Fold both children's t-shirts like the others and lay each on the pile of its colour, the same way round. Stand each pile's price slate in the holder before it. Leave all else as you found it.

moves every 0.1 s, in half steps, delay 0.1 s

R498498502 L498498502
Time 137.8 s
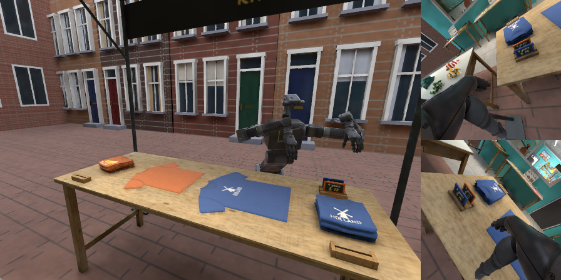C513 R633597551500600500498500400096t515488623i521606624m504606625r487607622l472604602e560571598 L732588562500600500502500600096t515512623i521394624m504394625r487393622l472396602e789578625

B502496500
B508486500
B515473500
B522461500
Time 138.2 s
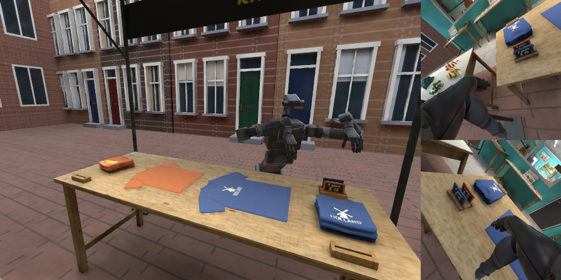C513 R626597548499600500498500400096t515488623i521606624m504606625r487607622l472604602e554571596 L726588558499600500502500600096t515512623i521394624m504394625r487393622l472396602e784578622

B527452499
B529448499
B529449499
B526453500
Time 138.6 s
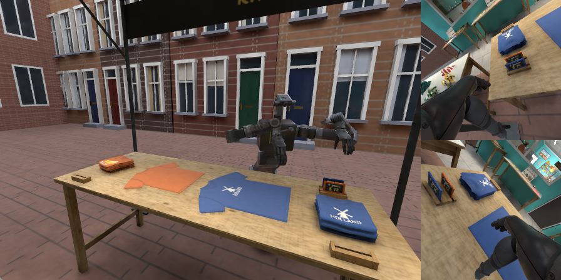C513 R605597537500600500497500400096t515488623i521606624m504606625r487607622l472604602e533571584 L704588547500600500503500600096t515512623i521394624m504394625r487393622l472396602e762578610

B522460500
B516471500
B509485499
B503495495
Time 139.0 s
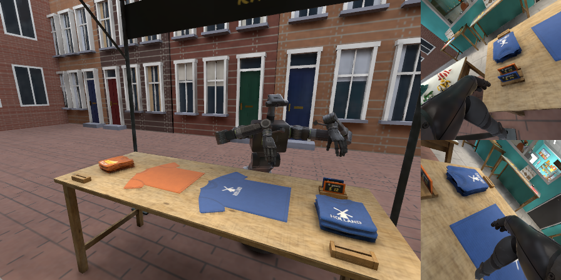C513 R591597530500600500497500400096t515488623i521606624m504606625r487607622l472604602e520571578 L691587540500600500503500600096t515512623i521394624m504394625r487393622l472396602e750578604

B500500483
B499501467
B499501451
B500500439
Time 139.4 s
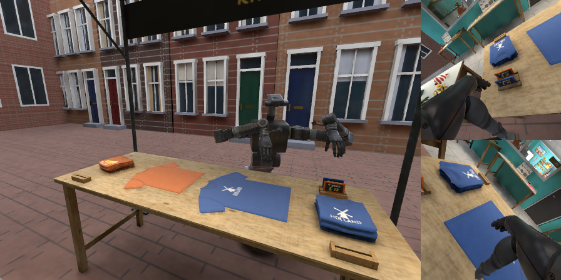C513 R579597535500600500487500401096t515488623i521606624m504606625r487607622l472604602e514571587 L680588534500600500513500599096t515512623i521394624m504394625r487393622l472396602e745578593

B501500431
B501500428
B500500431
L501496504 B500500438
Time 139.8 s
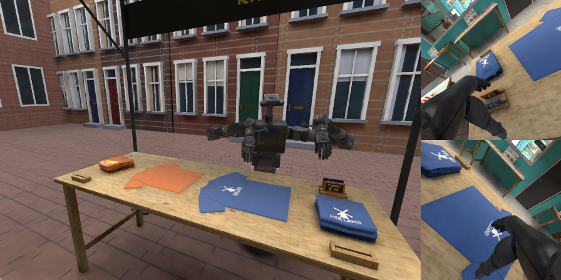C513 R557597544500600500469500405096t515488623i521606624m504606625r487607622l472604602e501571610 L656588525500600500531500595096t515512623i521394624m504394625r487393622l472396602e729578569

B500500450
B500500463
B500500481
hold
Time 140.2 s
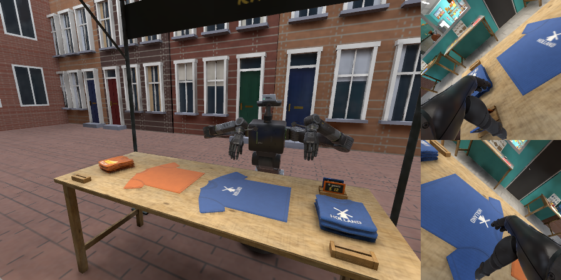C513 R545597552500600500458500409096t515488623i521606624m504606625r487607622l472604602e497571624 L641588522500600500542500591096t515512623i521394624m504394625r487393622l472396602e718578558

hold
hold
hold
hold
B501500500
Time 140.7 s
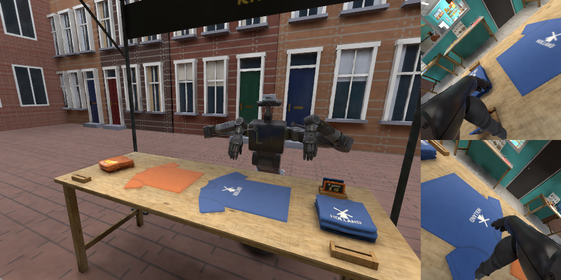C513 R545597552500600500459500409096t515488623i521606624m504606625r487607622l472604602e497571624 L641588522500600500542500591096t515512623i521394624m504394625r487393622l472396602e718578558

B510500500
B524500500
B536500500
B540500500
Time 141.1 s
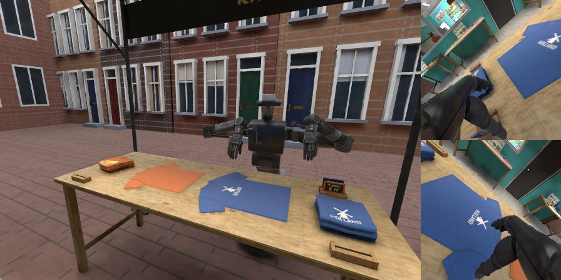C513 R542596545500600500459500409096t515488623i521606624m504606625r487607622l472604602e493571616 L638587516500600500541500591096t515512623i521394624m504394625r487393622l472396602e715578550

B534500500
B520500500
hold
hold
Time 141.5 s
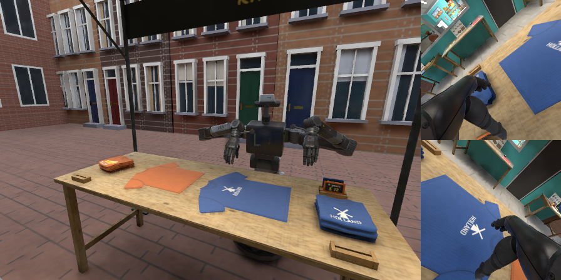C513 R537597535500600501459501409096t515488623i521606624m504606625r487607622l472604602e489571607 L633588505500600501542499591096t515512623i521394624m504394625r487393622l472396602e711578542

hold
hold
hold
hold
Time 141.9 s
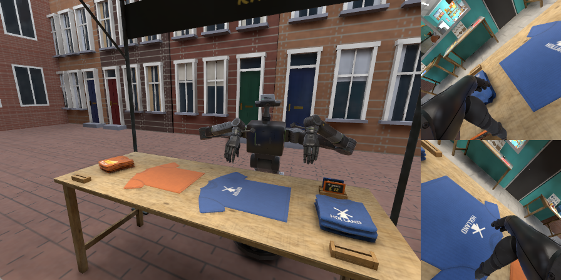C513 R538597536500600500459500409096t515488623i521606624m504606625r487607622l472604602e490571608 L633588506500600500541500591096t515512623i521394624m504394625r487393622l472396602e711578542

hold
hold
hold
hold
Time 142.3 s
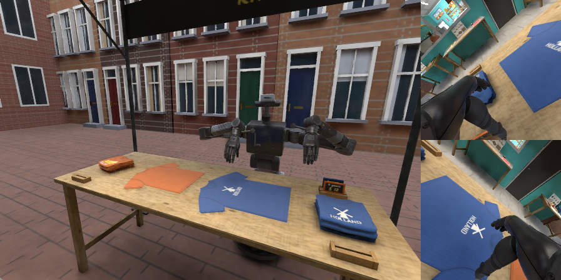C513 R538597536500600500459500409096t515488623i521606624m504606625r487607622l472604602e489571607 L634587506500600500542500591096t515512623i521394624m504394625r487393622l472396602e711578542

R483502508r500498500l500499501 L484504498r500502500l500501501
R468506516t500507502i500496501m500498500r500496500l500497502 L468512498t500493502i500504501m500502500r500505500l500503502
R455508520t500502501i500498501r500498500l500499501 L454518496t500498501i500502501r500502500l500501501
R451510521t500506502i500497501m500497500r500495500l500496502 L450522495t500496501i500505501m500505500r500505500l500502501
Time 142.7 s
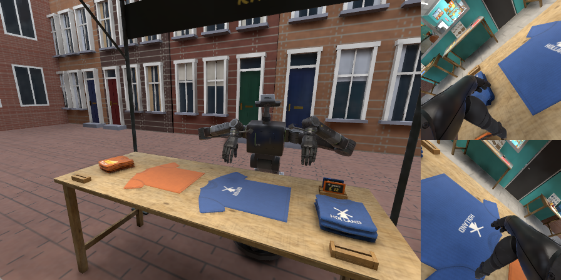C513 R532598538500600500459500409096t515492624i521603625m504605625r488603622l472602603e487572612 L628590505500600500542500591096t515508624i521397625m504395625r488397622l472398603e707580539

R446514523t500521504i500489503m500492501 L450526495t500496500i500505500m500505500r500504500l500504502
R446520525t500505500i500494500m500495500r500496500l500497501 L448532495t500495500i500506500m500505500r500505500l500504502
R448524523i500498500m500496500r500495500l500498501 L449534493i500504500m500505500r500505500l500503502
R451526521t500495497i500501498m500496499r500495500l500497501 L450540493t500495500i500505500m500505500r500505500l500504502
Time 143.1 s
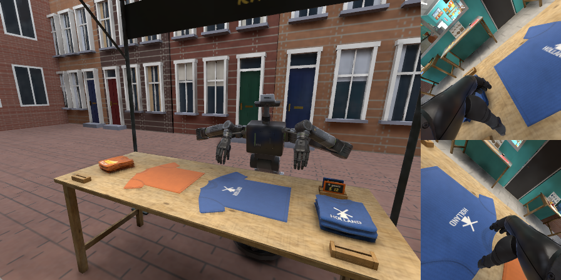C513 R520603543500600500459500409084t515499625i521597626m504599625r488597622l473595607e482575623 L616598503500600501542500591085t515503626i521404625m504402625r488403622l472404607e699583534

R453530520t500499499i500499499m500496500r500495500l500498501 L456542494t500493499i500505500m500505500r500505500
R459534519t500504500i500495500m500493500r500495500l500496502 L462544497t500492499i500505500m500507500r500505500
R468536516t500505500i500496500r500495500l499497501 L472546498t500496500i500505500m500505500r500505500l500504501
R476538513i500493500m500493500r500495500l500496501 L478550499t500495500i500505500m500505500r500505500l500504501
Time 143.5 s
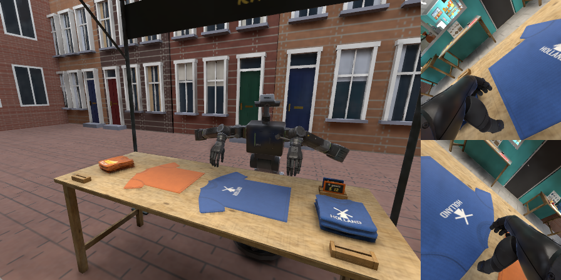C513 R512611546500600500459500409074t515503624i521592626m504591625r488591622l472590609e479579632 L609607502500600500541500591071t515496624i521411625m504409625r488409622l472409608e693588532

R487536508t500504500i500496500m500495500r500495500l500496500 L488550498t500495500i500505500m500505500r500505500l500504501
R493538505t500505500i500496500m500495500r500495500l500498500 L494548499i500504500m500505500r500505500l500503501
R498540502i500496500m500496500r500496500 L500548502t500496500m500501500
R500544502t500504500i500496500 L502550502t500487500i500508500m500504500e511516510
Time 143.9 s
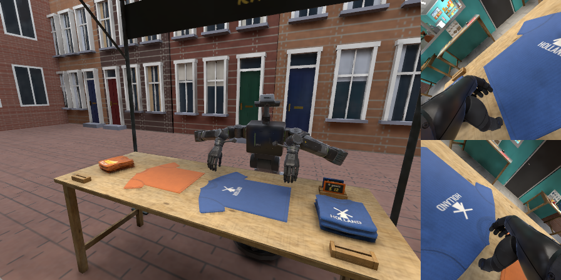C513 R511618546500600500459500409064t515507624i521587626m504586625r488586622l472587609e478582635 L608617502500600500541500591062t515491624i521415625m504414625r488415622l472412609e693592533

R500542502t500509500i500496500m500497500 L502548502t499500500i500501500m500502500e511514508
R502542502t500501500i500499500m500499500 L502544500t500503500i500499500e509514507
R502538500 L502542502t500506500
R502530500 L502534500
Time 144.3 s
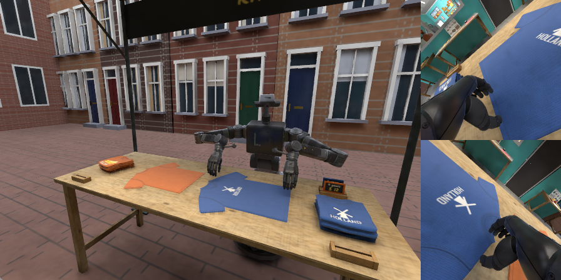C513 R511628546500600500459500409059t515510624i521584626m504584625r488585622l472587609e479586636 L608627502500600500542500591059t515490625i521416625m504416625r488415622l472413610e695595535

R500518502 L502520502
hold
R500498502
hold
hold
